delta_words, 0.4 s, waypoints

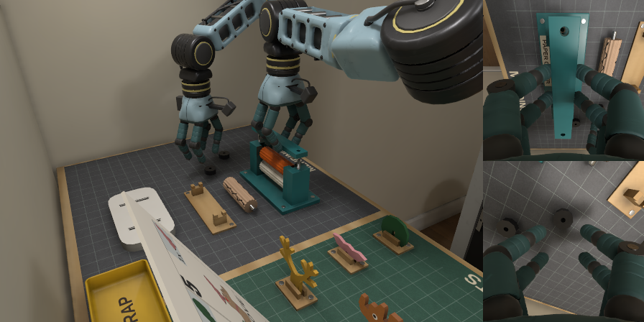R -102 355 737, 0 100 0, -49 0 -87, 36, tips 18 -26 131, 19 26 131, -19 27 131, -19 -27 131. L 69 293 644, 0 100 0, -89 0 -46, 19, tips 19 18 130, 19 -17 130, -19 -17 130, -19 17 130. Base. Camera 411, -1 46 89, 100 3 0

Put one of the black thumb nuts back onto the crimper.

R right 0 close 1i500500500m500500500r500500500 L right 1 down 11 away 1 tipaway 0 close 15t500472487i500543467m500544466r500457468 B500500500
